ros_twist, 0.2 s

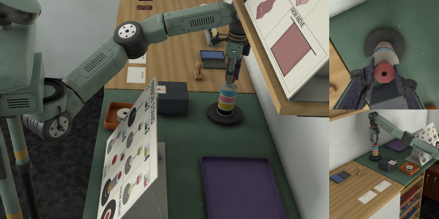R 842 121 169, 1 0 -100, -53 -85 0, 32. Base. Camera 339 -1027 910, 19 79 -59, 98 -19 5

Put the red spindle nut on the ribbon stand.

twist: {linear: {x: 0.002, y: 0.001, z: 0.002}, angular: {x: 0.01, y: 0.02, z: -0.01}}
gripper: {position: 0.000}
cmd_vel: {linear: {x: 0.000, y: 0.000}, angular: {z: 0.00}}
